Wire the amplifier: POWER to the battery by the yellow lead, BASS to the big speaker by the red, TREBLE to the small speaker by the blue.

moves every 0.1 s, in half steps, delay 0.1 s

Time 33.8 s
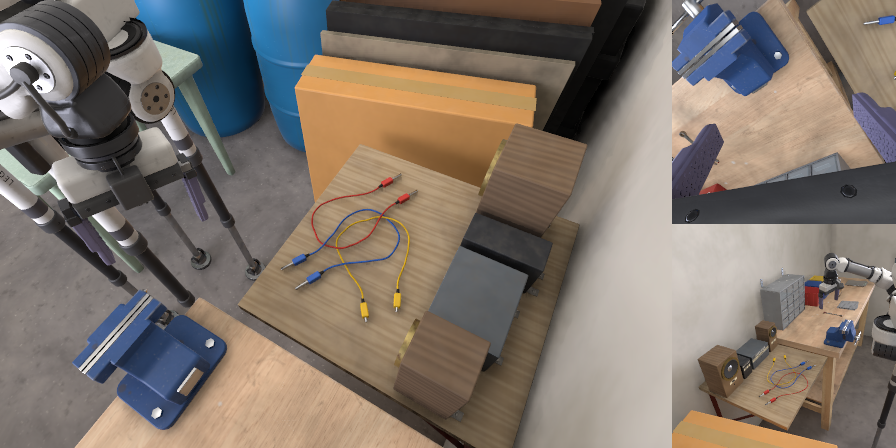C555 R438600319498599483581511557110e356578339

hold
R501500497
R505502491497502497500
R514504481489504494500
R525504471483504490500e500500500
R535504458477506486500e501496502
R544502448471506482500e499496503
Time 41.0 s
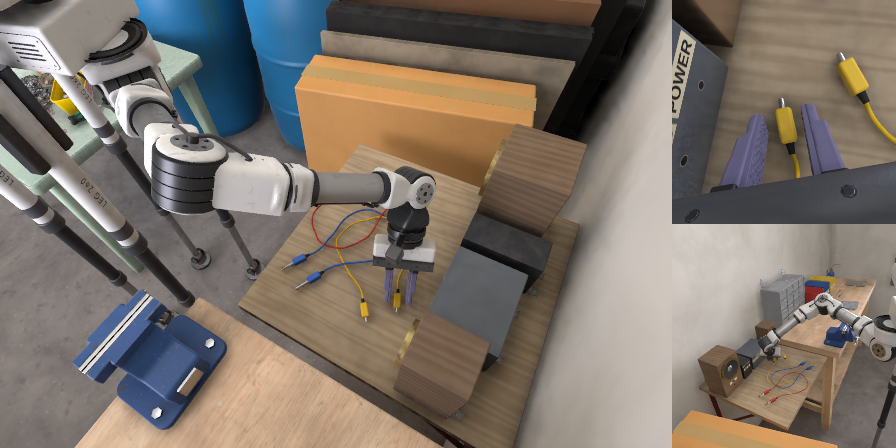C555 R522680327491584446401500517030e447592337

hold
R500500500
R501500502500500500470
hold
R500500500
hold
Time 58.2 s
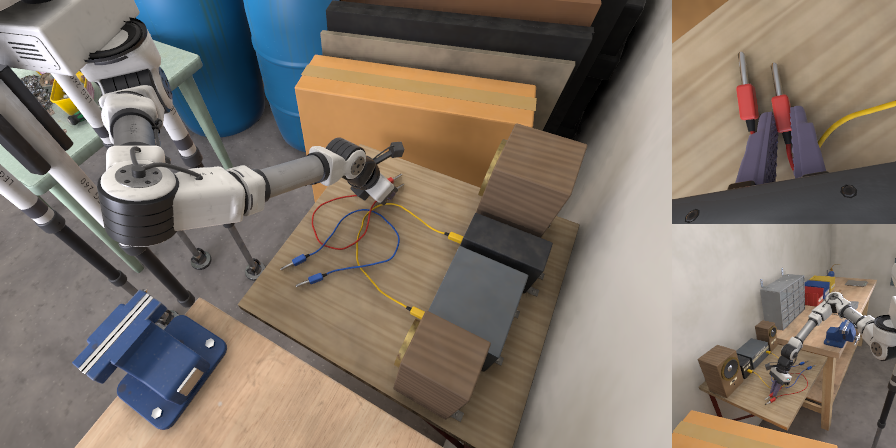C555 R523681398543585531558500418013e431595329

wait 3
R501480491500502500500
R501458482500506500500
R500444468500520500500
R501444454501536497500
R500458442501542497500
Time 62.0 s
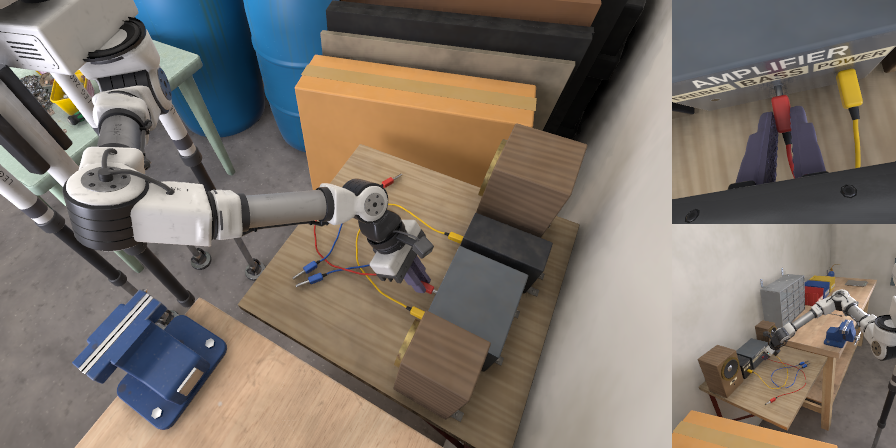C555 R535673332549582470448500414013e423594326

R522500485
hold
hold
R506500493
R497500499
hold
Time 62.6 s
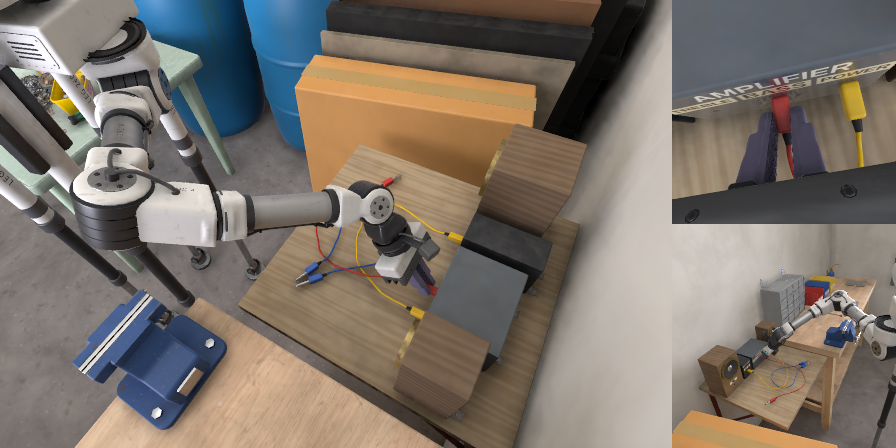C555 R536673331549582471448500414013e425594327

R498500501
hold
hold
R497500499499500498517
hold
hold
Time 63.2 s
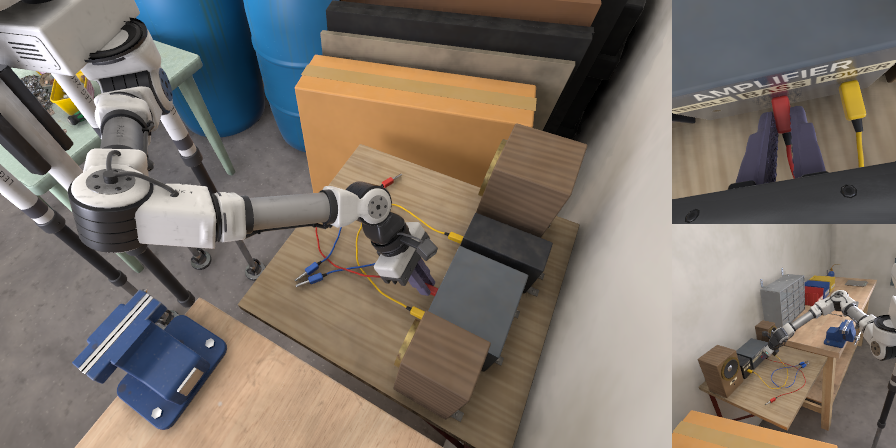C555 R536673331550581470448500414013e424594326

R498498501498500501500
hold
hold
hold
hold
R487482510e483494496
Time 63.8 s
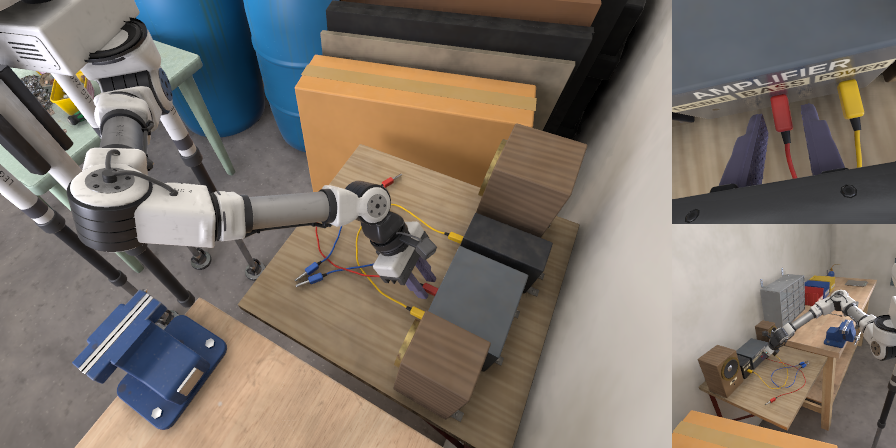C555 R536673331550581469448500414030e424594326

R472464522500496500500e471478497
R470456544500482500500
R479460567500466500500
R485476581502458499500
R488492589503456501500
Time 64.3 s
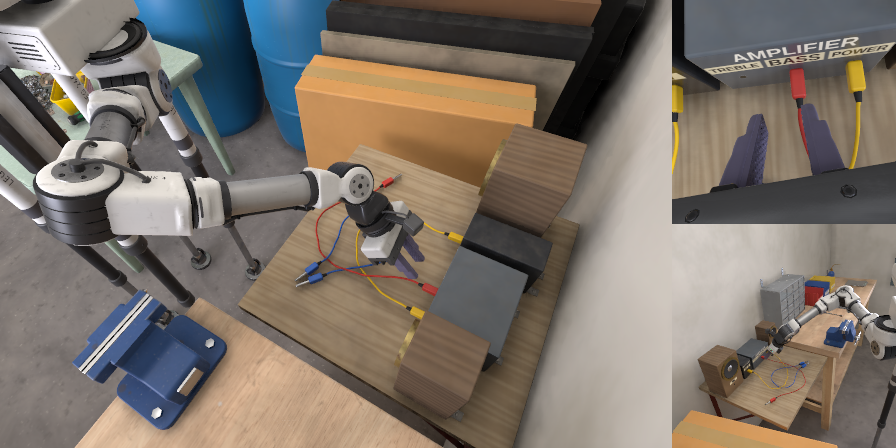C555 R530664340554581476460500408030e417588326

R488500593501456502500
R489500595500456500500
R488500593500456500500
R488500593501456502500
R486502594503456501500
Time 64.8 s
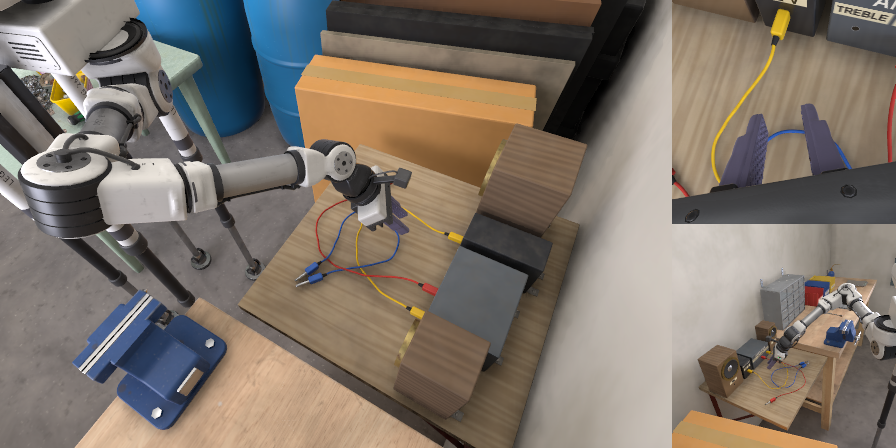C555 R527663365559581500501499400030e416585326

R486502594502456499500
R486506594500456500500
R487512591501458502500
R491516584501462502500
R492518572500468500500
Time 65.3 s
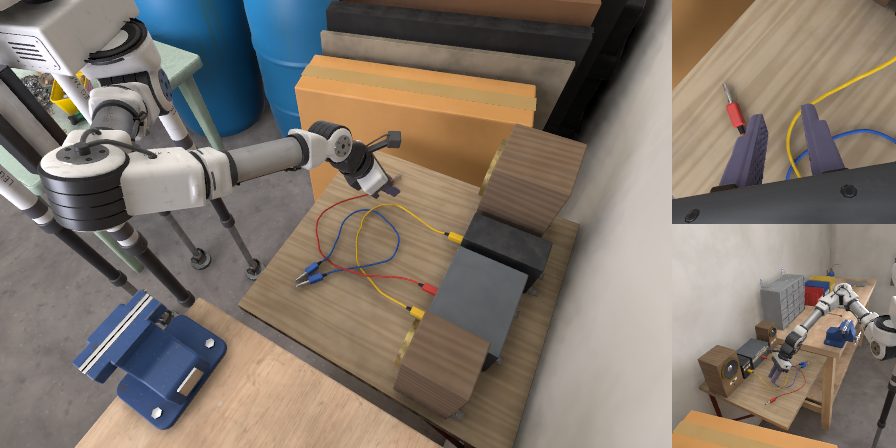C555 R524664389554581522538499407030e422585328

R495516556500480500500
R494512539
R497506520502498499500
hold
R501500497500500500500
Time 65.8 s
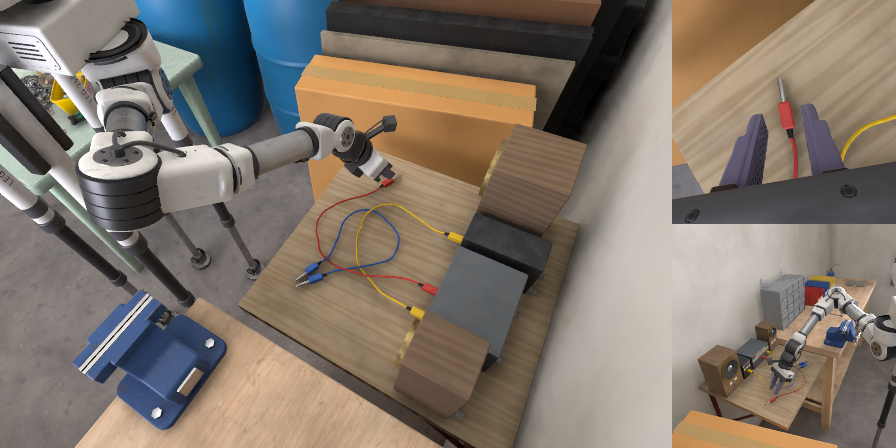C555 R522668405548582532555500417030e429588330

hold
R500500500
hold
R503510503
R507528508
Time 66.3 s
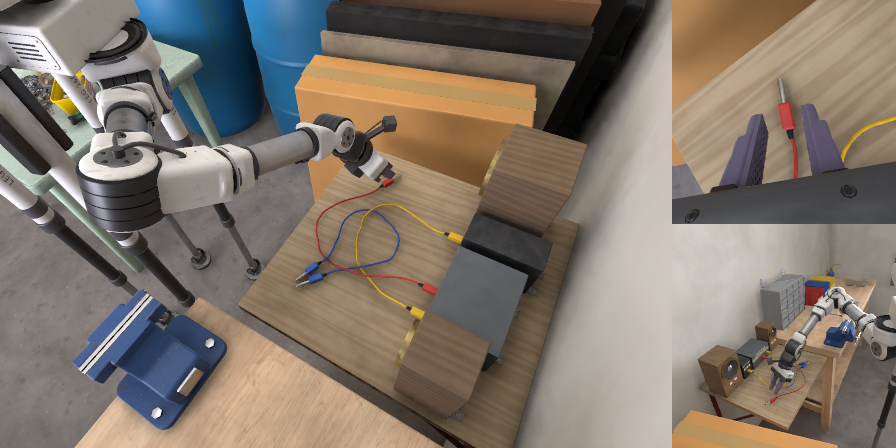C555 R522669405549581532555500417030e429588330

R511542511
R510546509
R507542506
R504532505
R503520501
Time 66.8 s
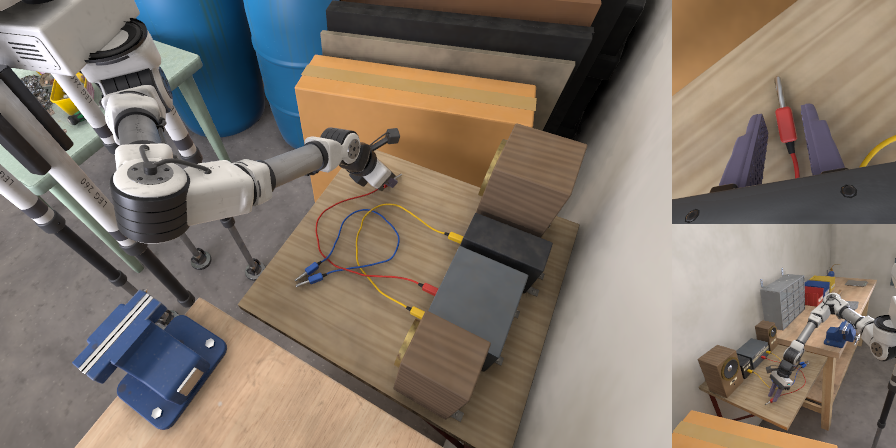C555 R524679407548581532555500417030e435596330

R500508500
hold
R500500500
R500500500500500500470
hold
hold
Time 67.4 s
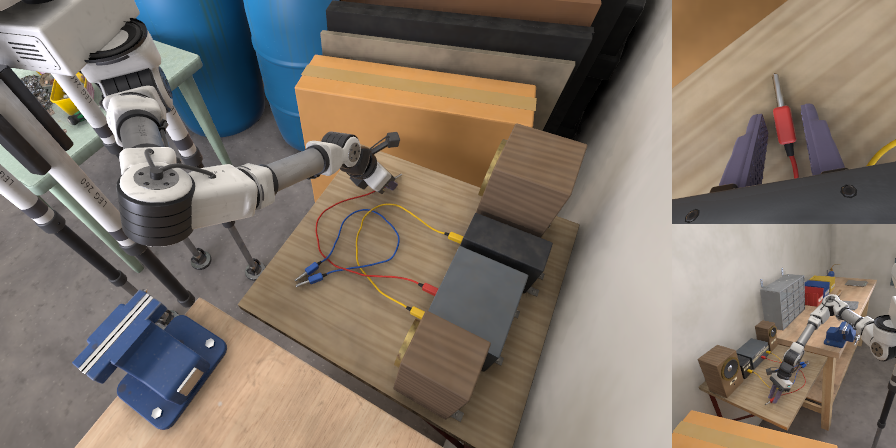C555 R524681407548581532555500417029e436598330

hold
hold
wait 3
R507476497500504500500
R516452496500512500500
R525442492498530501500
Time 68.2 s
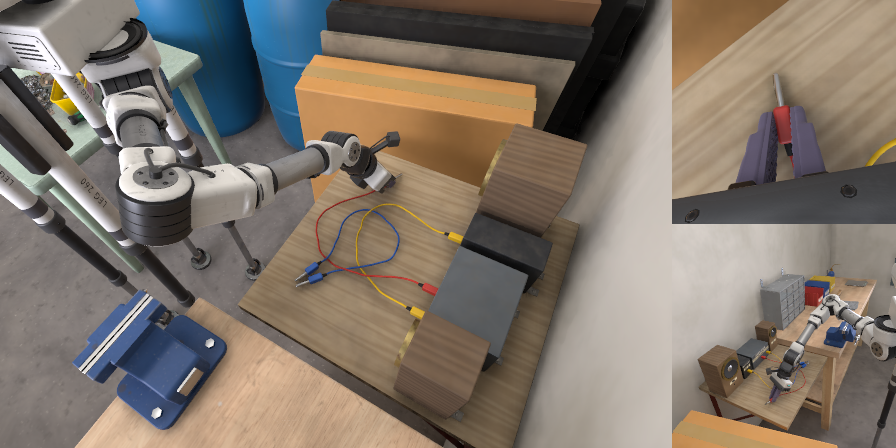C555 R525679407549581532554500416013e435596330

R538446487500548500500
R553458481500558500500
R562474477500560500500
R567488479498560501500
R569498479497560499500
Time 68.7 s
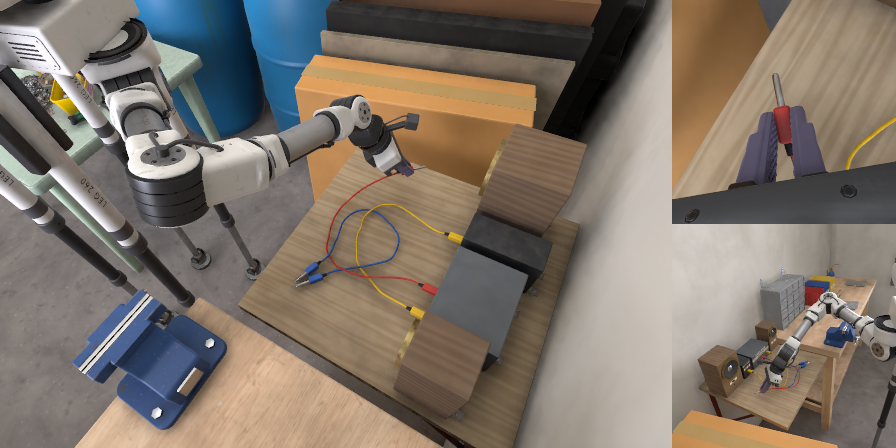C555 R536667403557582508514500401013e443593335

R568506475497560499500
R564514472500560500500
R558520472499556498500e563532550
R552526473497548499500
R539526478498530501500
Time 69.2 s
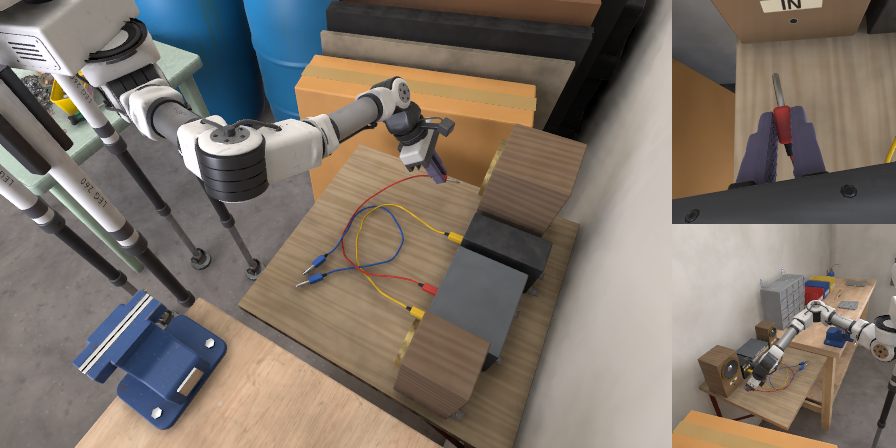C555 R554669396553581477459500409013e461598347

R526520483500512500500
R513510490
hold
R500500500500500500500
hold
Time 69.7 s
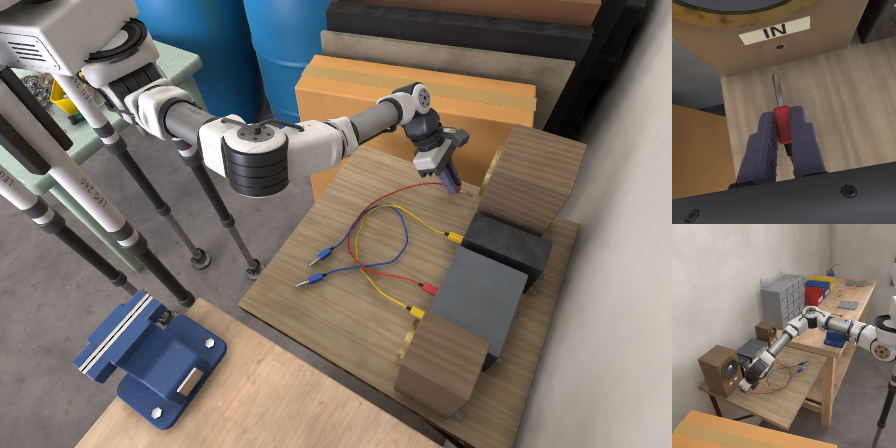C555 R561673392549581469447500415013e466602352

R501500497
R507500486
R514500475
R516500476
R517500482
R517500489
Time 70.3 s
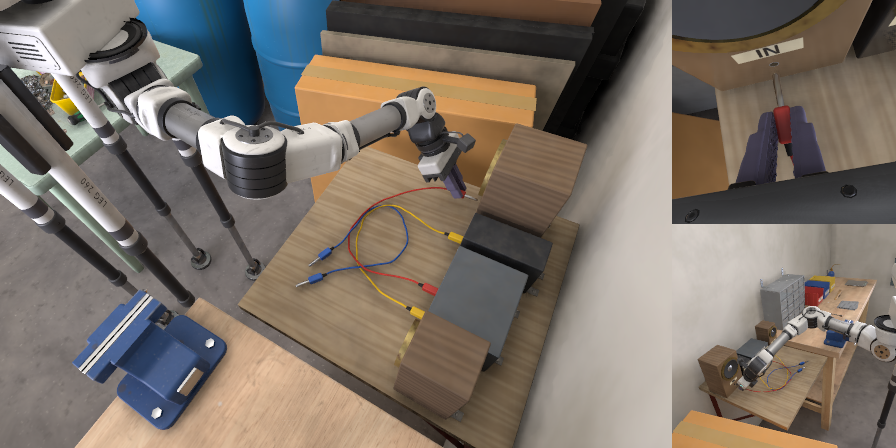C555 R563673388549581469447500415013e465602351

R520500490
R521500487
R519500488
R522500485
R522500485
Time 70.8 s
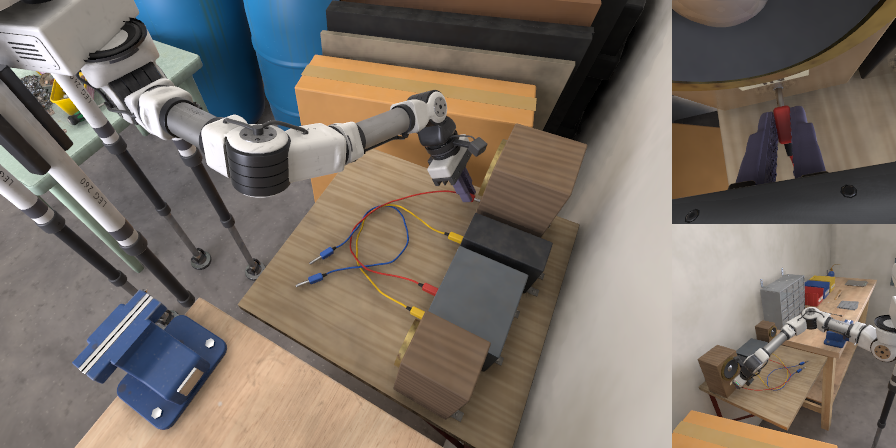C555 R568673385549582469447500415013e467603353

R526500483
R529502480
R522500485499502496500
hold
hold
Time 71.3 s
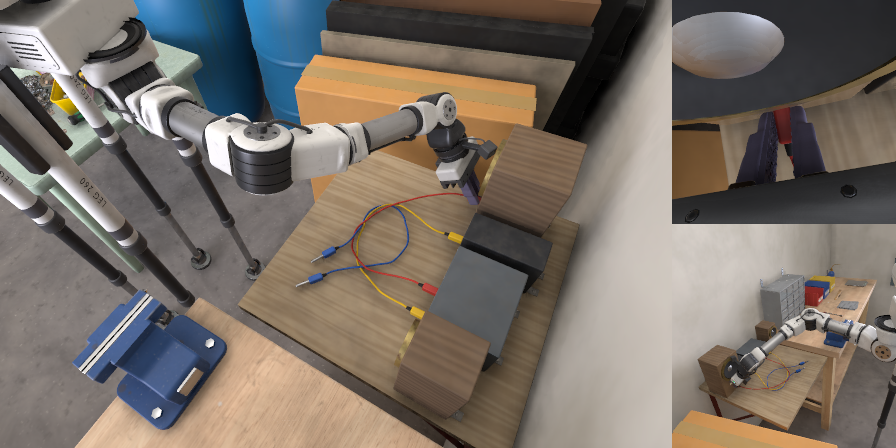C555 R571673384548582470447500415013e468603354

R505500496
R497500499
R496500500
hold
hold
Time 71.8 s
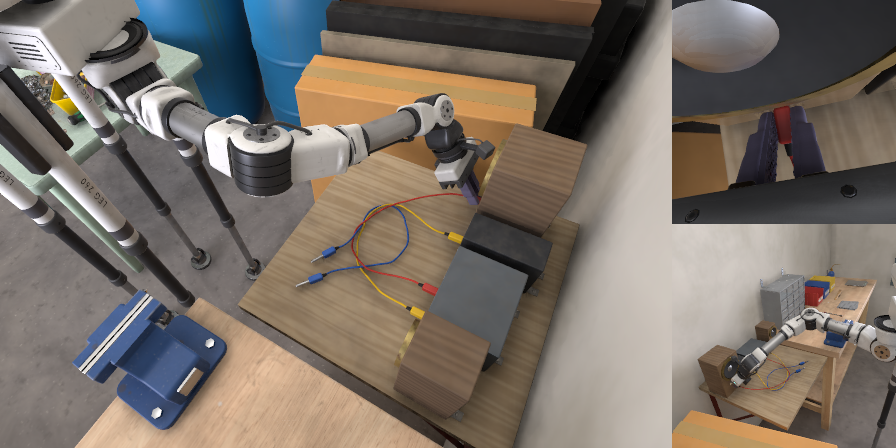C555 R571673384550581469447500415013e467603353

R496500500500502500517
hold
hold
hold
hold
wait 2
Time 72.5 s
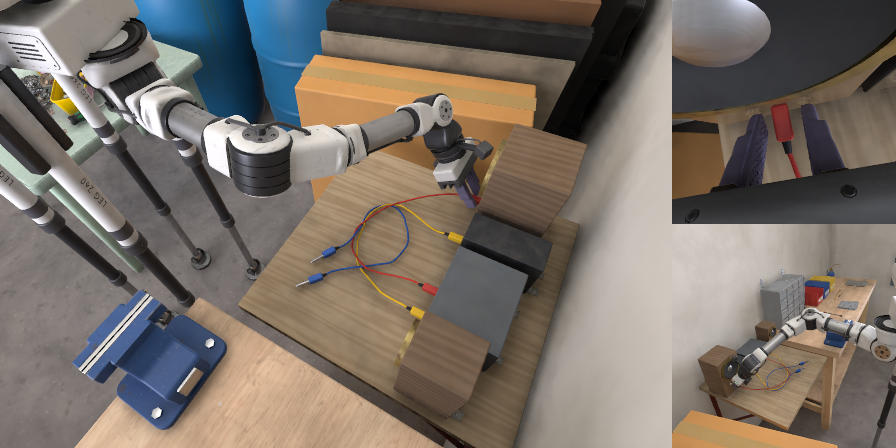C555 R570673384549581469446500416030e467603353

R485482510
R466464516498504501500
R450454499499524503500
R436460476501546502500
R425476459501560502500
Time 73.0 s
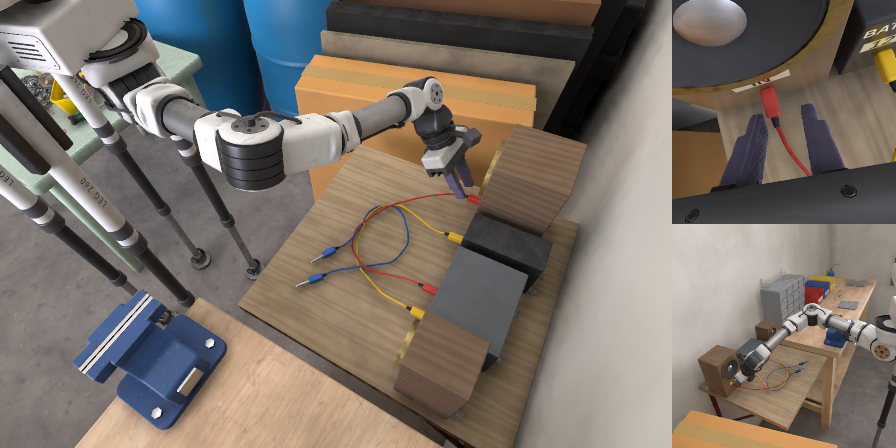C555 R562665384545581463436500423030e465598352

R420492450501566502500
R416500448503568501500e484504483
R414502448503570503500
R413502449501570504500
R413500451501570502500
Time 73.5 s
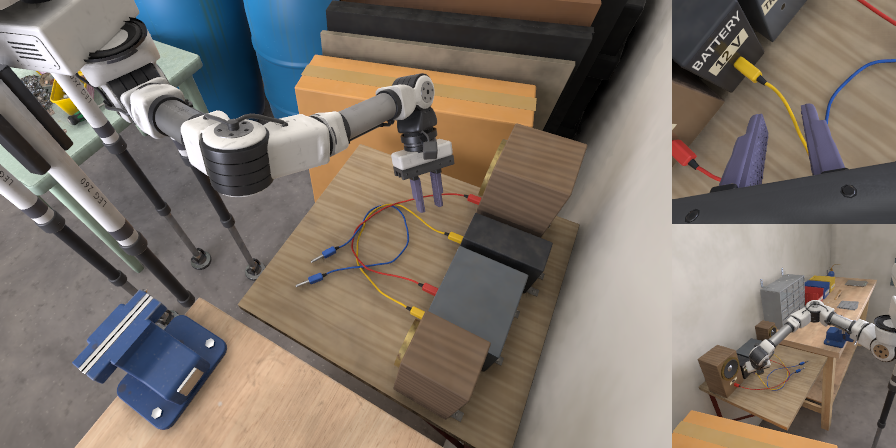C555 R539663371515583446403501474030e461596348

R412500453501570502500e476478484
R412502453503570501500e475452491
R412500453503570501500e467464483
R414500457503570501500e461488473
R414502459503570501500e460480475
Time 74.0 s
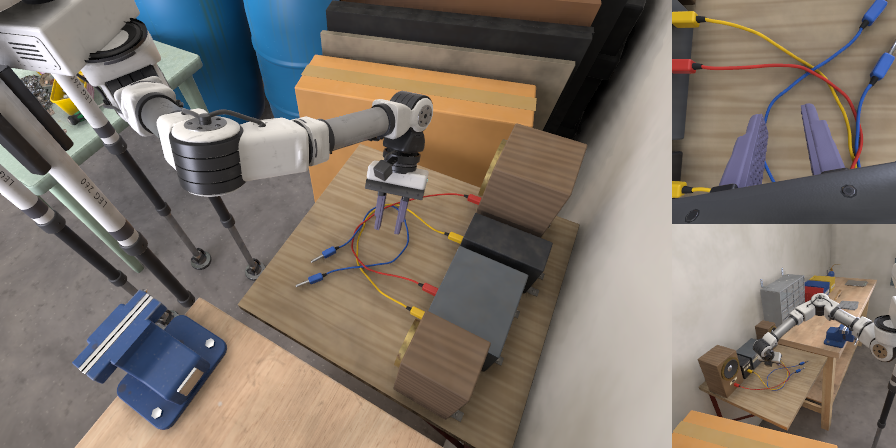C555 R516663358480584450407500537030e454590343

R414506459500568500500e455478475
R416508463500568500500e449494469
R417514466502568499500
R423516471502558499500
R431516474502544499500
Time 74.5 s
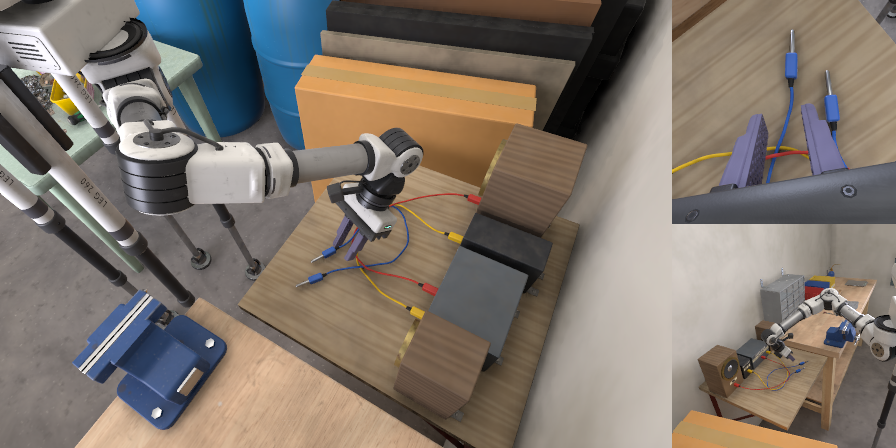C555 R493666348455585472448500585030e440587335

R448514478500526500500
R465510484500510500500
R484506492
R495502498
R500500500501500502500
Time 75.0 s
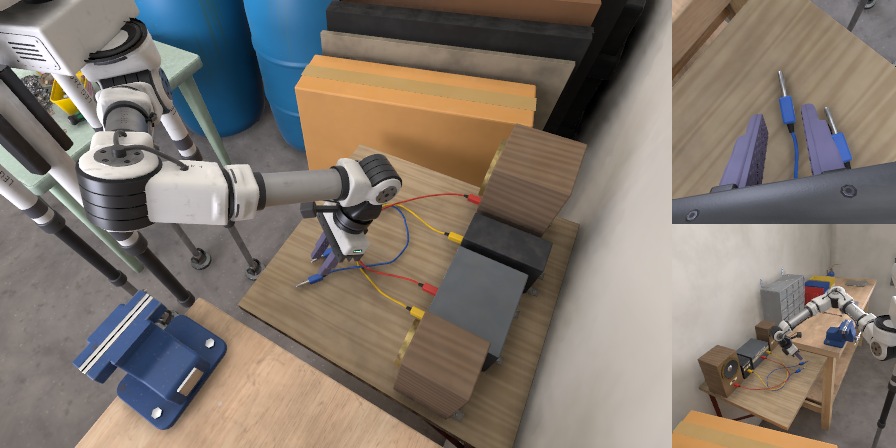C555 R483669343452585480463500593030e429588330

hold
hold
R492518497
R485538495
R483548494
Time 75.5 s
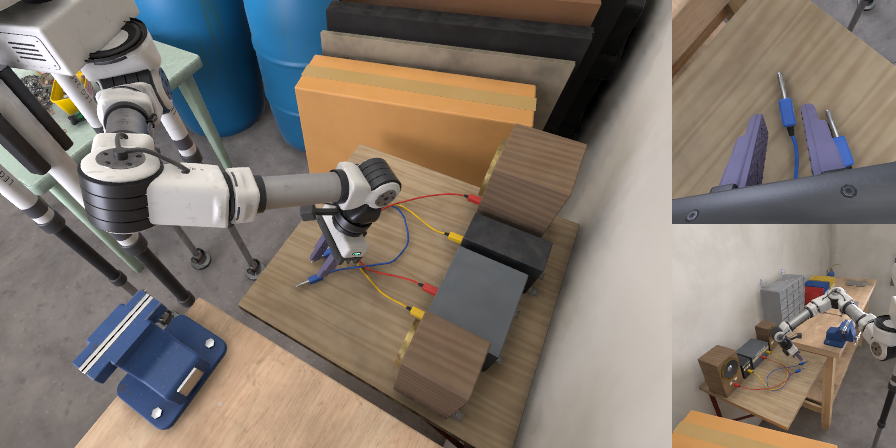C555 R482671343451585481463500593030e429589329

R487546494499502498500
R492536497
R495526498500500500500
R497514499
hold
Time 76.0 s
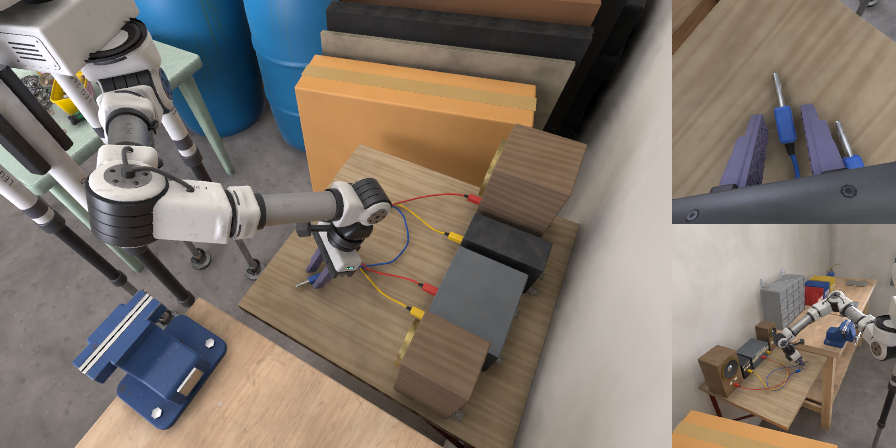C555 R479681342451585481463500593030e428594328

hold
R500500500500500500470
hold
hold
hold
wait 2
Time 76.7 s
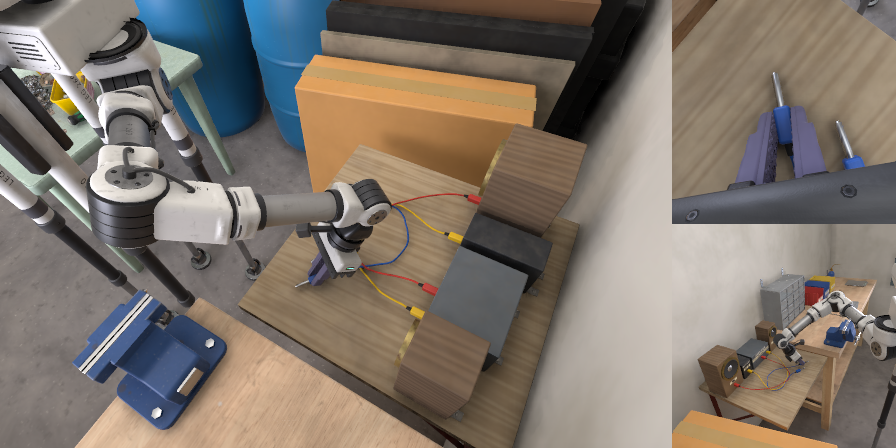C555 R479681342451585481463500593013e428594328

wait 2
R509476501500494500500
R518452501500484500500
R526444500500462500500
R534450499500442500500
R545460504500432500500
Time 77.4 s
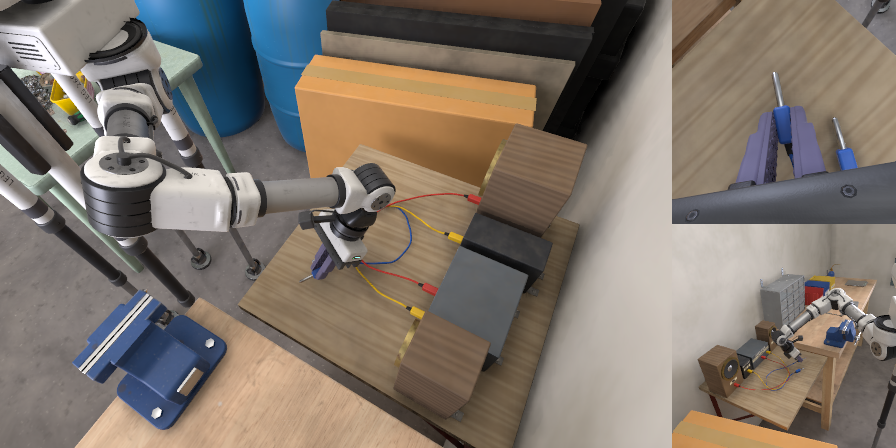C555 R482673342455585474450500586013e429589329

R552472507500428500500
R558484509500428500500
R561492512500430500500
R562498514500430500500
R562500514499430498500
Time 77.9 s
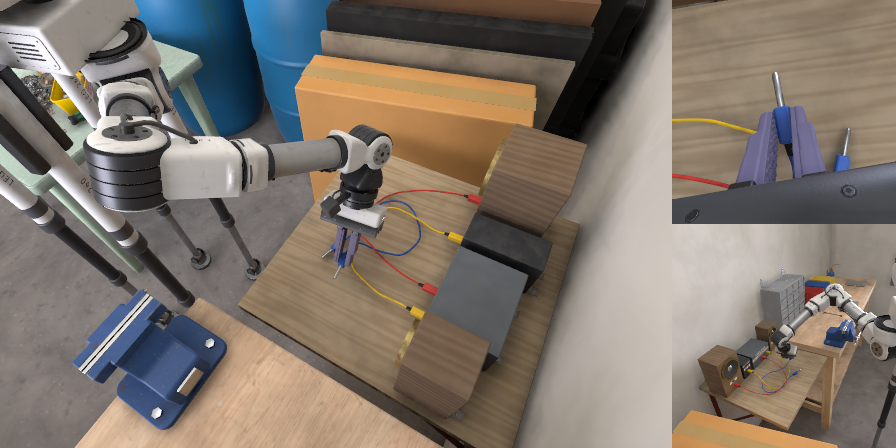C555 R497666344480585451407500537013e434582333

R563500518499430498500e497514493
R563500518502428499500e490530485
R563504518502428499500e486524486
R563504518499430498500e489506494
R562508516499430498500e486504493
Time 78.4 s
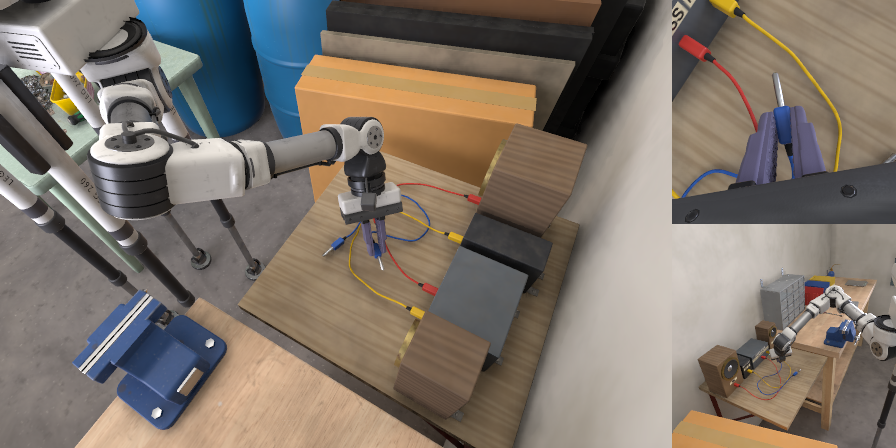C555 R514667349515585450404500470013e434586332

R562512509502430499500
R560520504502432499500
R556524499502440499500
R543524495502462499500
R532518494499484498500
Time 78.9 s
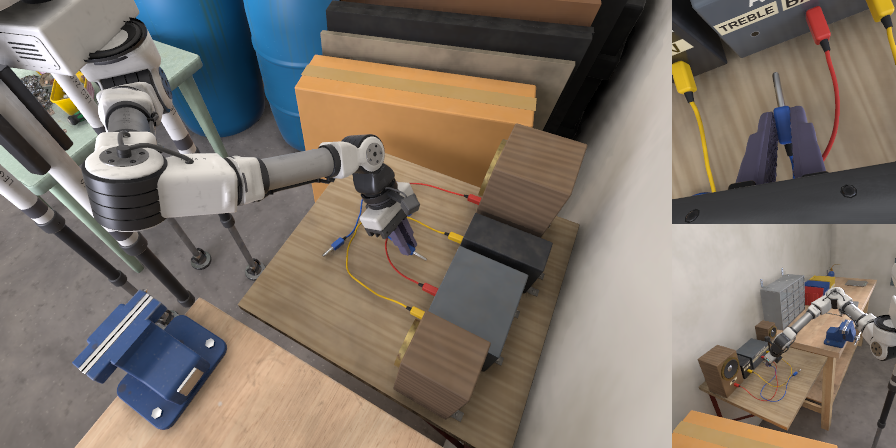C555 R531671351542585468441500419013e431589330

R516510496
R504504499
hold
hold
R509500485
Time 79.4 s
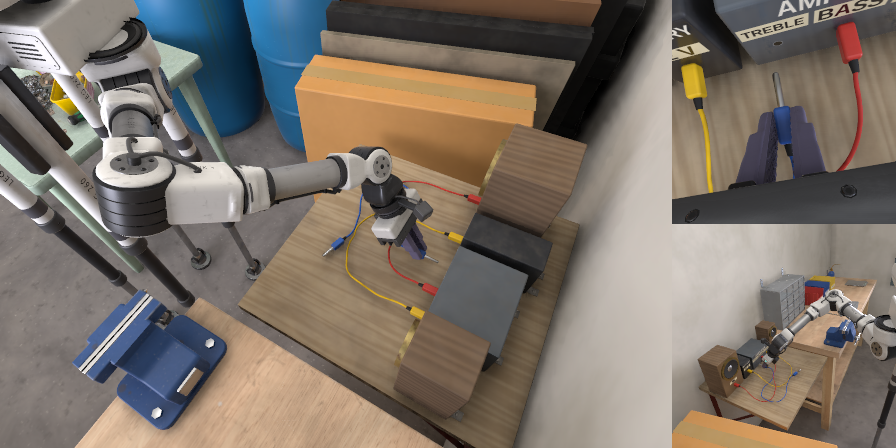C555 R535673351545584471447500415013e432591330

R517498472
R518498475502498499500
R517498484
R519500488
R520500490
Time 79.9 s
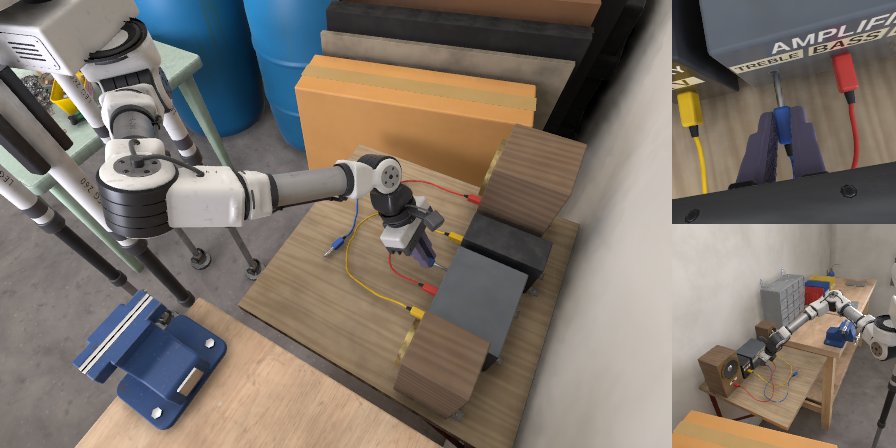C555 R539673345546584472447501415013e433592330

R518500486498500501500
R519500488
R522500485
R522500485
R526502483
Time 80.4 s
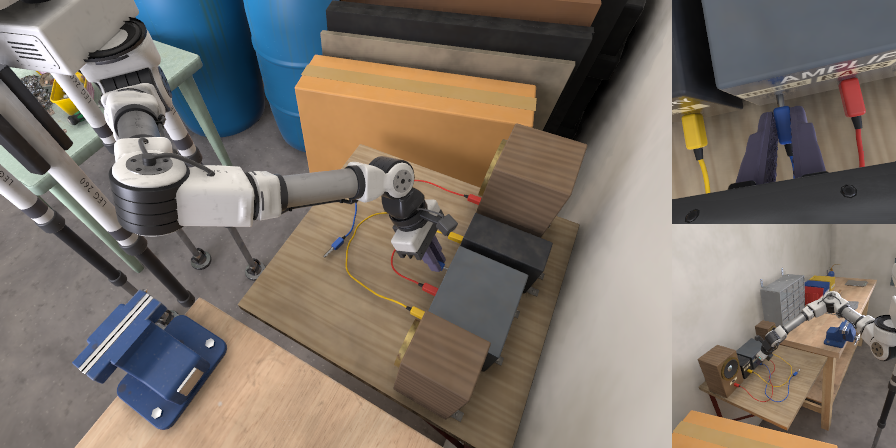C555 R543673343544585472448500415013e436593331

R530502479
hold
R515500490
hold
R515500490
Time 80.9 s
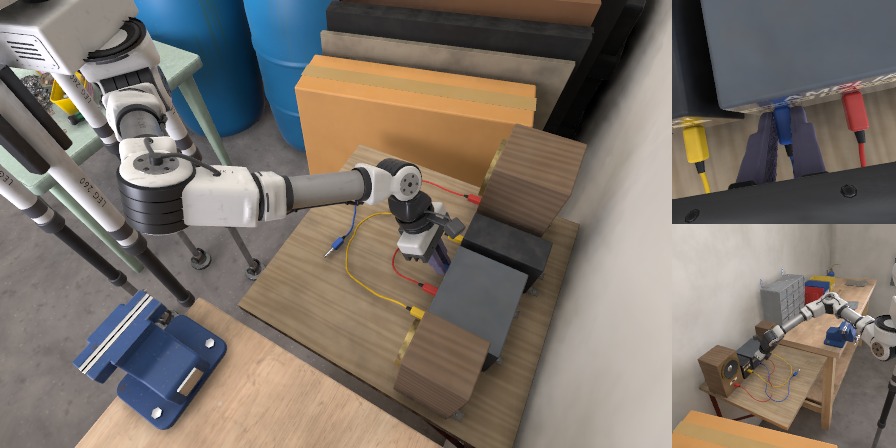C555 R546673342544586473448500415013e438594332

R513500490
R507500495
R498500501
R496500501
hold
hold
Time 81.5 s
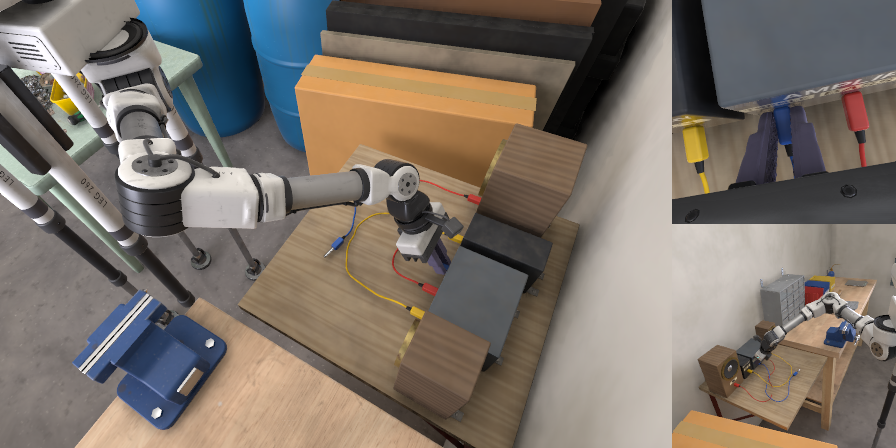C555 R546673342545585472448500415013e437594331

R498500501500500500517
hold
hold
hold
hold
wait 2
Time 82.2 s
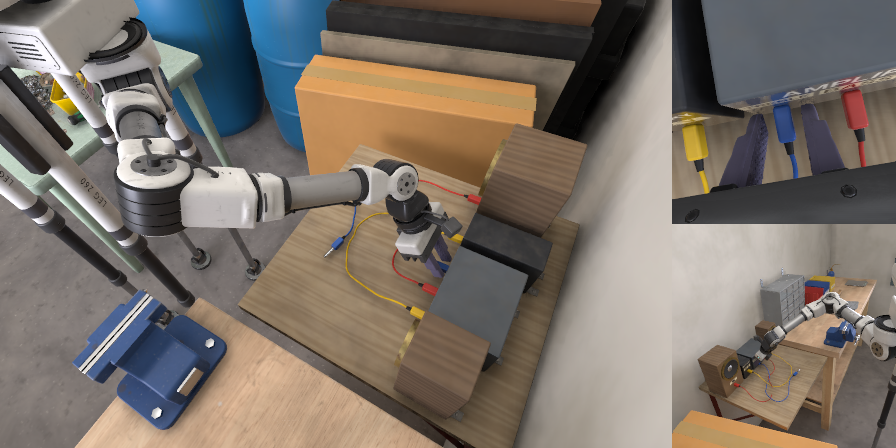C555 R545673342546585472448500415030e437594331

hold
R484482509500502500500
R468466517500506500500
R461458520500528500500
R460462518501552502500
R455476518501564502500
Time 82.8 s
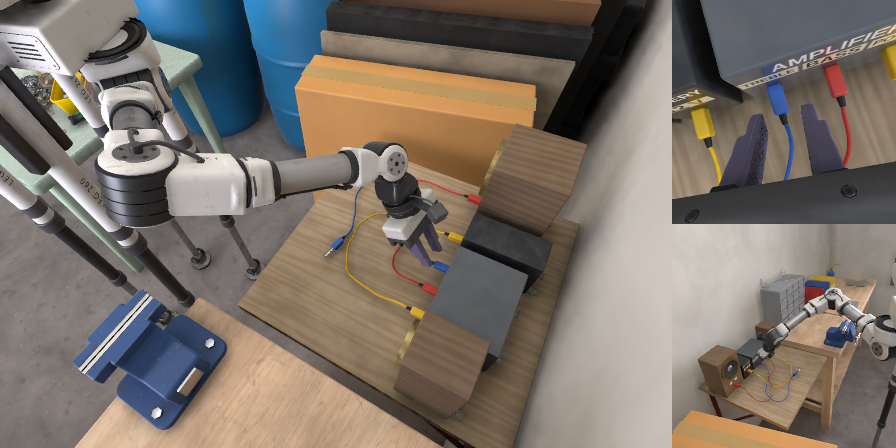C555 R538666345541584466436500423030e434589331

R447490524501568502500
R441496526498568501500
R438498529498568501500
R437500530501570502500
R437500532501570502500e529512514
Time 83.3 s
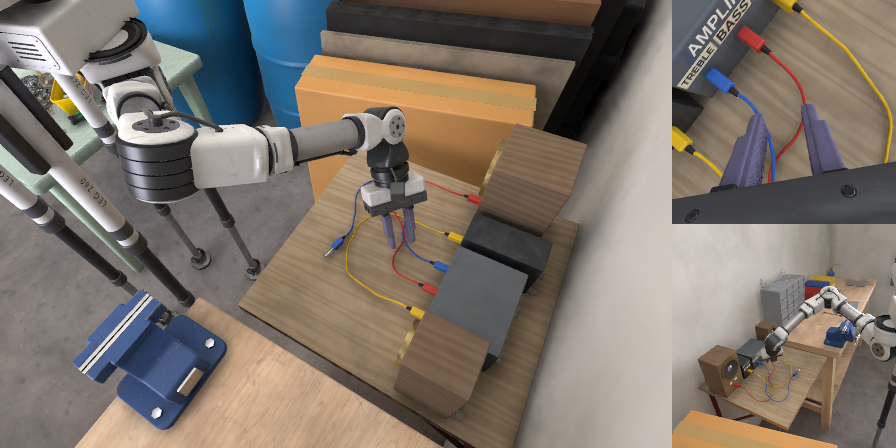C555 R523663352513585449403501476030e442584336

R437502532499570503500
R437504532501570502500
R435508533501570502500
R437512532500568500500
R442514528500560500500
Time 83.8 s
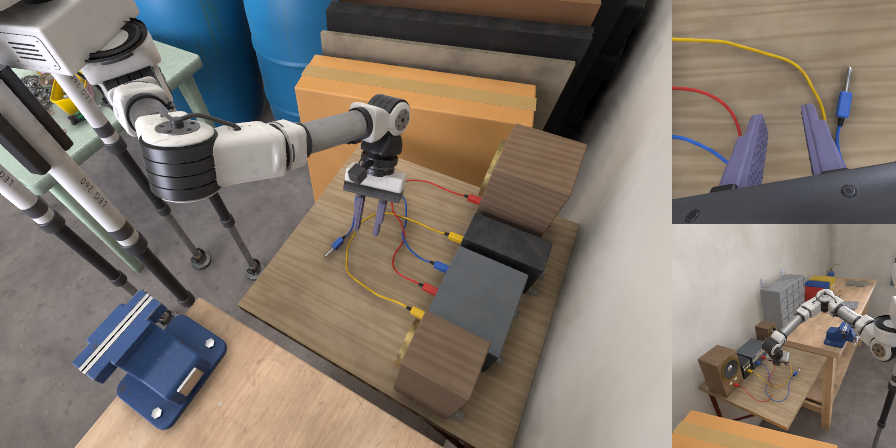C555 R508664360482585451406500534030e447587339

R449516523501552502500e497502497
R457516517501534502500e497484503
R468512513500516500500e497484503
R483506507
hold
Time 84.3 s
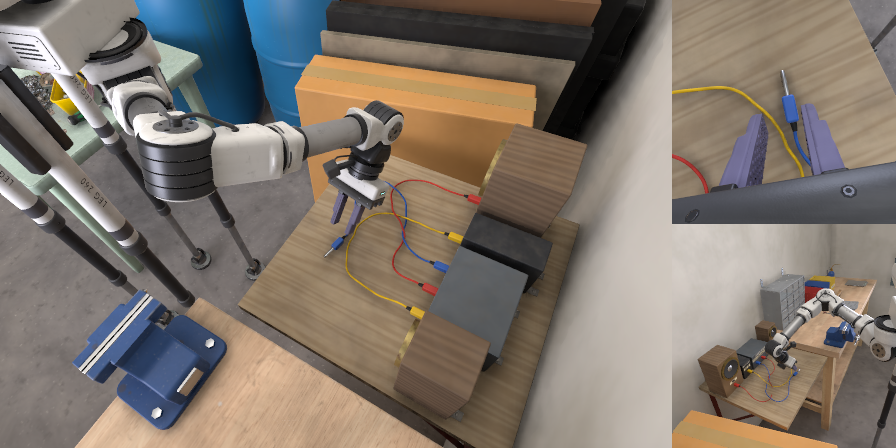C555 R494668366465585462427501568030e446586338

R500500500501500502500
hold
R499504498500500500497
R493520494500498500500
R488538492
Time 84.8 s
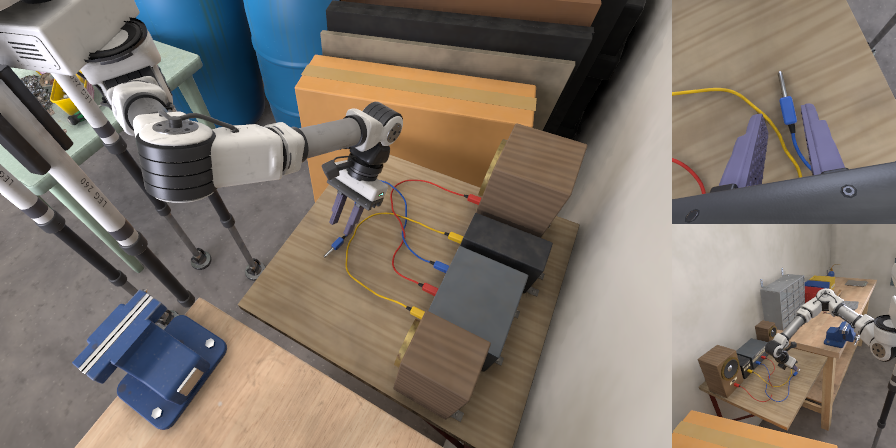C555 R494669365465585462427500568030e446586338

R487544490500498500500
R488544492
R491536495
R497528497
R500516500
